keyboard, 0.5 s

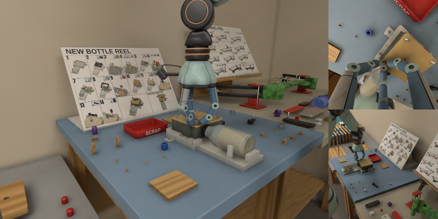R 80 167 518, 0 100 0, 71 0 70, 21, tips 0 -18 146, 16 9 145, -16 9 146. Base. Camera 243, 0 26 97, 100 1 0

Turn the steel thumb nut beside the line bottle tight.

> q43 x1 thumb 0 -1 1 index 1 2 1 middle 0 1 1
